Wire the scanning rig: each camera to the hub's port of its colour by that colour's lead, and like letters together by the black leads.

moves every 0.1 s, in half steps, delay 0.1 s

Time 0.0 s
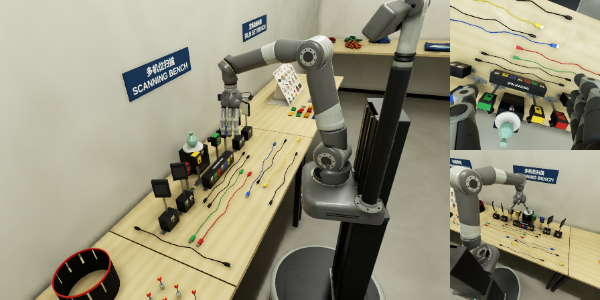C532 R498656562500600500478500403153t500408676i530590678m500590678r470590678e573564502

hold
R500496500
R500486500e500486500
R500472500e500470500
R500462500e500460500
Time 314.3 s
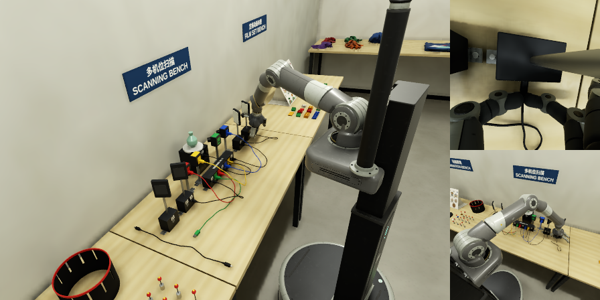C532 R532730666494596526541479589000t500485658i530612668m500507660r470610668e554603573

hold
Rt500510494i500500499m500485490r500497502
hold
R477492511501500501500
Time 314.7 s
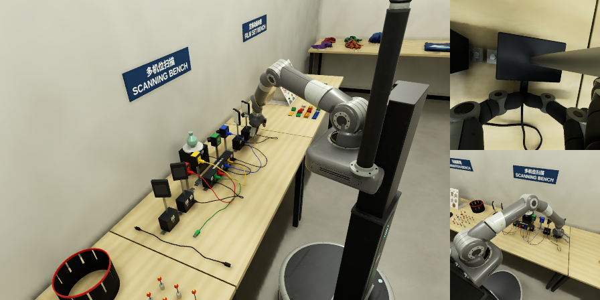C532 R532730666493596526541480589000t500485658i530614666m500507660r470608670e555602574

R487492504t500506496i500505497m500492494r500506496
R494492500t500500499i500509494m500503498r500515490
R497492500t500494500i500509492m500511499r500516489
Rt500492500m500512499r500512490
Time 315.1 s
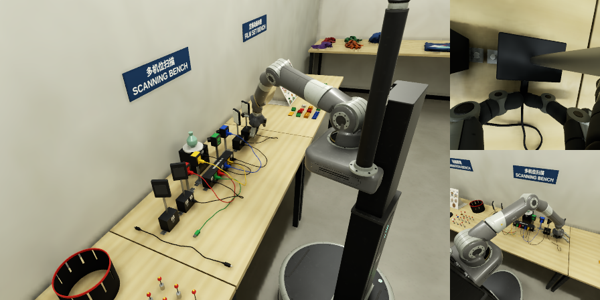C532 R532730666493596526541479589000t500485658i530619662m500508660r470613666e555601574

Rt500492500i500504496m500510501
Rt500495500m500504501r500503497
Rt500499500
R503490494500502500500t500501500
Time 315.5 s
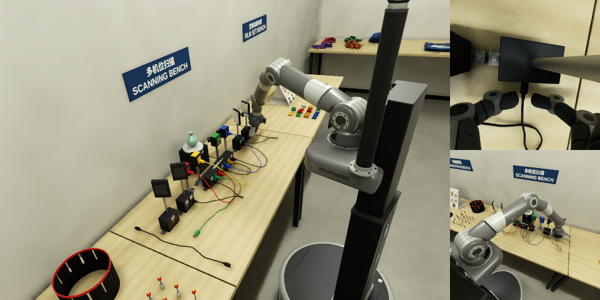C532 R531729666492596526541479589019t500478658i530624657m500520660r470624657e555600573

R505466482500506500500m500499500
R503444465499512499500
R494432443496522498500
R486432429494530500500e456438429
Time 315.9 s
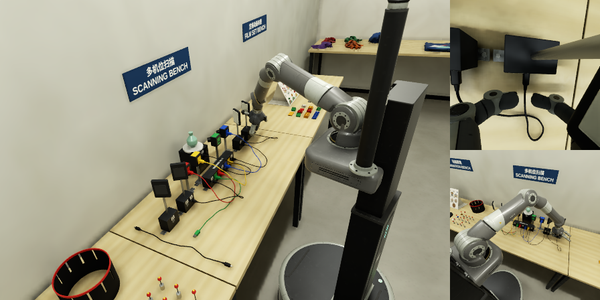C532 R532722662494596526545479587018t500478658i530624657m500519660r470624657e553593570

R477434423493534498500
R470438418493536498500
R468442415493540498500
R466446414490542498500
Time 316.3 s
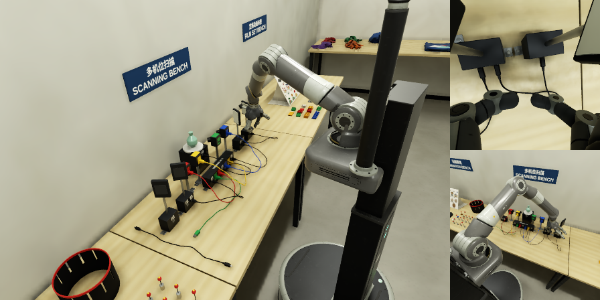C532 R528708646499597523566483574017t500478658i530624657m500519660r470624657e544580553

R463450414490544498500
R463454411492546500500
R459458407490546501500
R459464407490546501500
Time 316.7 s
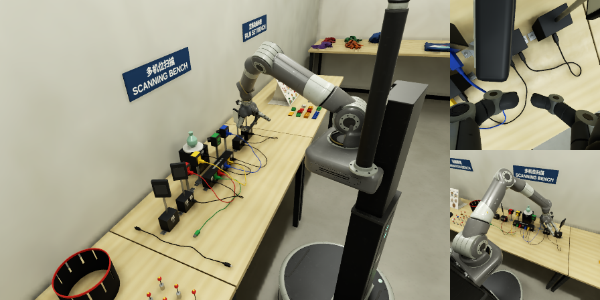C532 R520696626505598517587487548017t500478658i530624657m500519660r470624657e536573534

R459468407491546503500
R459472404491546503500
R461476402493546504500
R458482402493544504500
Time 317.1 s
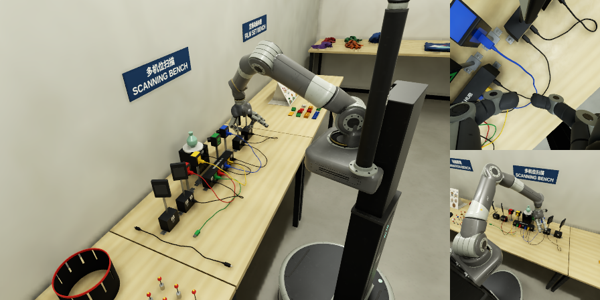C532 R511689605507599509598492515017t500478658i530624657m500519660r470625657e533570518

R458486402493542504500
R459490404494540505500
R459492404496536504500
R458494402496532504500
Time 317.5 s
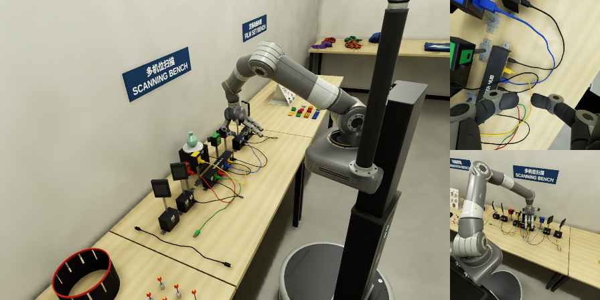C532 R502685583505600503598496482017t500478658i530624657m500519660r470625657e532567502

R458498402496528504500
R459502404497522503500
R460506401499512501500
R458510402
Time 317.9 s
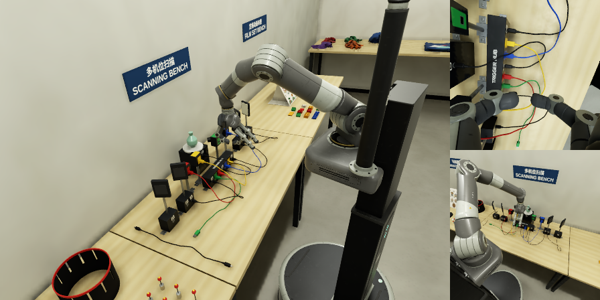C532 R493685561502600500592498461017t500478658i530624657m500519660r470625657e533566487

R459512404
R461516405
R461520405e505522441
R458522405
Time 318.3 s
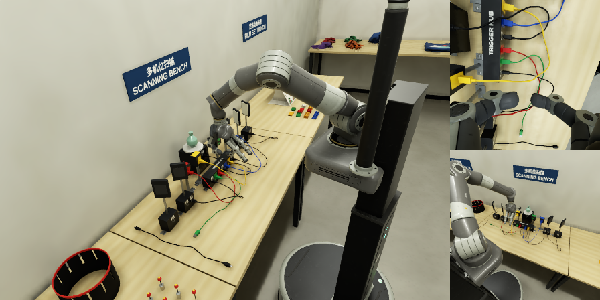C532 R483688539502600500592498460017t500478658i530624657m500519660r470625657e535568473

R458524405
R462530407
R462534407
R461538411
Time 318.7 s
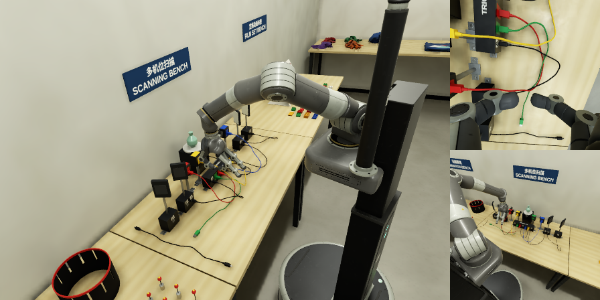C532 R474693518502600500592498460017t500478658i530624657m500519660r470625657e536574460

R462540412
R463542414
R463546414
R465550415
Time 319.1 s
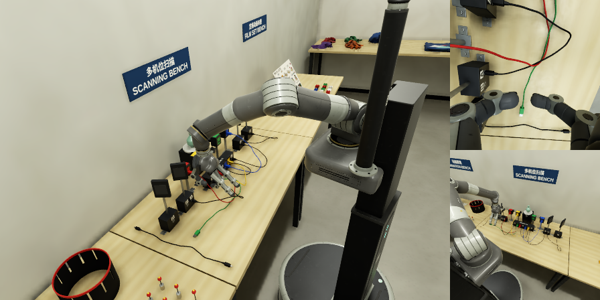C532 R466702498502600500592498460017t500478658i530624657m500519660r470625657e535583451

R465552415
R467552421
R471552431
R477548443
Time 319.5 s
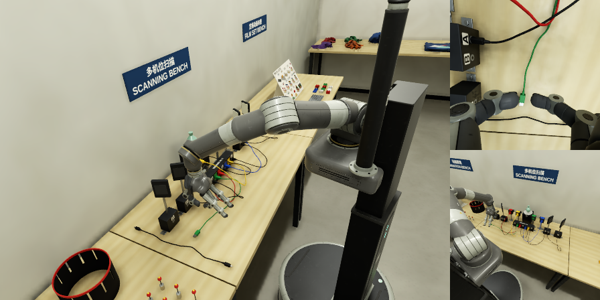C532 R458714479503600500592498460017t500478658i530624657m500519660r470625657e534595444

R483538461
R489526477
hold
R499500499
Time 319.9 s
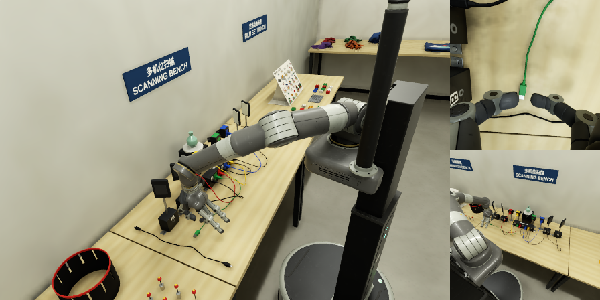C532 R454723469502600500592498460017t500479658i530624657m500519660r470625657e533604442

hold
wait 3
R501500501
hold
hold
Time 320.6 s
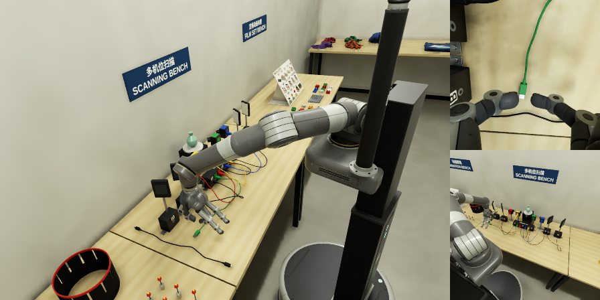C532 R454723469502600499592498460017t500479658i530624657m500519660r470625657e533604442

R503518503
R505536506
R505546509500496500500
R504546507
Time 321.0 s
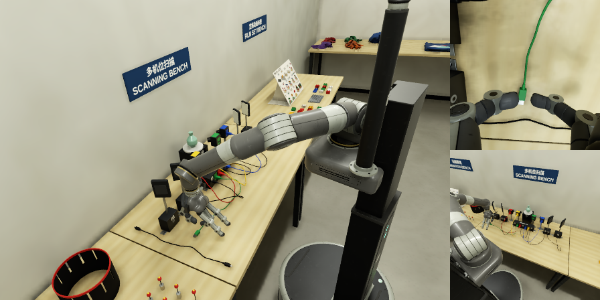C532 R454729470502600500592498461017t500479658i530624657m500519660r470625657e532606443

R504538504
R503528503499498501500
R501522501
R501518501
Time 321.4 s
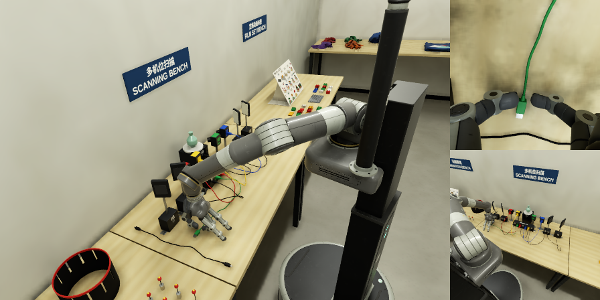C532 R455736471502600499593498462017t500479658i530624657m500519660r470625657e530611444

R500510500
hold
Rt500503500m500496500
Rt500504500m500495500
Rm500495500
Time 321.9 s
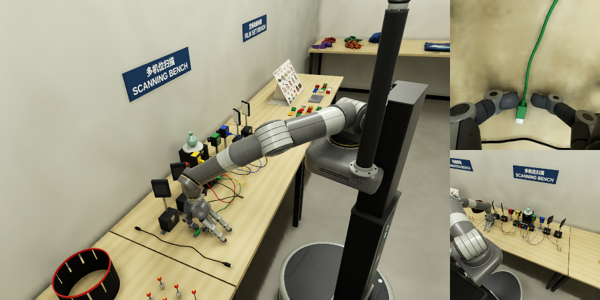C532 R455738471501600499593498463016t500479657i530624657m500518660r470625657e530612444

R501500499t500504500m500495500
Rm500495500
Rt500503500m500495500
Rt500504500m500495500
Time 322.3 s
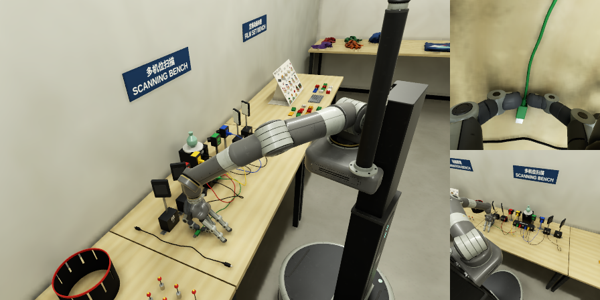C532 R455738471501600499593498463005t500483658i530624657m500512660r470625657e530612444

R500500503t500504500
Rt500499500m500499500
Rt500503499i500498502m500494497r500498502
R500500500t500503498i500496503r500495504
